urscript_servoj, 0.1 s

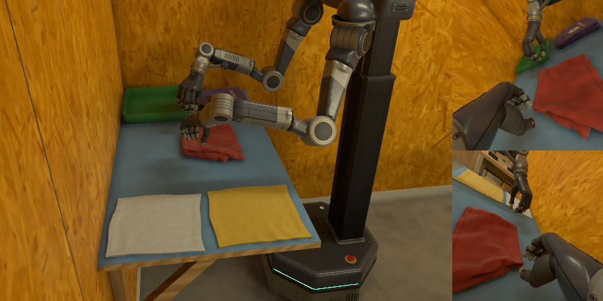R joints -3 31 4 80 42 -84 -57, 556 -63 899, 11 21 -97, 47 85 24, 22, tips 15 28 124, 21 65 125, 4 65 126, -12 66 122, -28 68 109. L joints 42 40 -45 75 71 -77 -59, 557 176 896, 11 -21 -97, -46 86 -23, 22, tips 15 -28 124, 21 -65 125, 4 -65 125, -13 -66 121, -28 -68 110. Torso joints 600. Base. Camera 641 1411 1564, -12 -86 -50, -99 15 -1
servoj([-0.0490, 0.5347, 0.0767, 1.3903, 0.7289, -1.4609, -1.0001]) # right
rq_move(196) # right
set_thumb([0.015, 0.028, 0.124]) # right
set_index([0.021, 0.065, 0.125]) # right
set_middle([0.004, 0.065, 0.126]) # right
set_ring([-0.012, 0.066, 0.122]) # right
set_little([-0.028, 0.068, 0.109]) # right
servoj([0.7377, 0.7054, -0.7856, 1.3040, 1.2415, -1.3410, -1.0275]) # left
rq_move(197) # left
set_thumb([0.015, -0.028, 0.124]) # left
set_index([0.021, -0.065, 0.125]) # left
set_middle([0.004, -0.065, 0.125]) # left
set_ring([-0.013, -0.066, 0.121]) # left
set_little([-0.028, -0.068, 0.110]) # left
set_torso([0.600])
set_base([0.000, 0.000, 0.0000])

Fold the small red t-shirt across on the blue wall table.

servoj([-0.0796, 0.4803, 0.0727, 1.5125, 0.6215, -1.4316, -0.8149]) # right
rq_move(195) # right
servoj([0.7833, 0.6477, -0.7979, 1.4364, 1.1199, -1.3152, -0.8392]) # left
rq_move(196) # left
set_little([-0.027, -0.068, 0.109]) # left
set_base([0.000, 0.000, -0.0001])
